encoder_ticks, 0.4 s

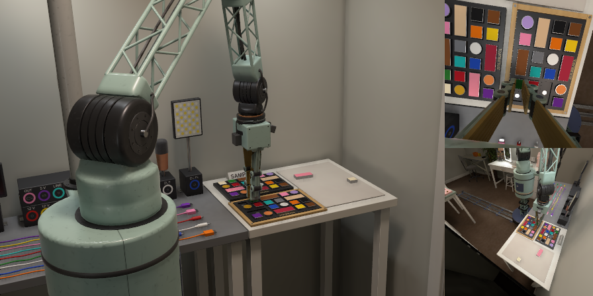R joints -42 51 116 -1 14 43, 542 454 46, 0 0 -100, -2 -100 0, 16. Torso joints 226. Base. Camera -183 -1168 795, 34 88 -32, 93 -37 -4
1574,2624,3365,2042,2204,2538,16,226,0,0,2048

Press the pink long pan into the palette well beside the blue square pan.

1582,2621,3323,2044,2249,2541,40,226,0,0,2048
